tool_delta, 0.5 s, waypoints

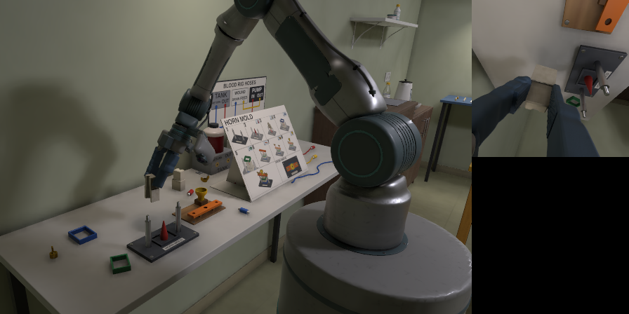R -206 413 939, -38 86 -33, 68 2 -73, 31. Base. Camera 542, 2 33 94, 100 -5 0

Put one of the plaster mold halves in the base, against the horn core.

R491608508489501487492 B500500500
